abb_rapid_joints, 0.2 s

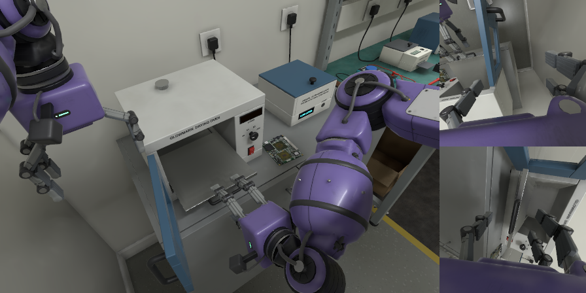R joints 107 27 -101 123 8 -112 -147, 533 90 96, 93 2 -38, 38 -2 93, 88. L joints 123 84 -77 92 -75 98 -144, 607 299 294, 0 0 -100, 0 100 0, 128. Torso joints 393. Camera 254 243 591, 64 -32 -69, -51 -86 -8
T_ROB_R: MoveAbsJ [106.9,27.1,-101.1,123.0,8.1,-112.4,-147.5], vmax, fine, tool0;
T_ROB_R: g_MoveTo 88.4;
T_ROB_L: MoveAbsJ [123.3,84.4,-77.4,91.5,-75.0,98.2,-143.9], vmax, fine, tool0;
T_ROB_L: g_MoveTo 128.0;
Set_torso [393.0];

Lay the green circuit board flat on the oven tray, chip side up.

T_ROB_R: MoveAbsJ [110.4,32.7,-105.0,132.1,6.9,-107.3,-145.5], vmax, fine, tool0;
T_ROB_R: g_MoveTo 109.3;
T_ROB_L: MoveAbsJ [123.5,84.3,-77.4,91.5,-75.0,98.4,-143.8], vmax, fine, tool0;
Set_torso [392.0];
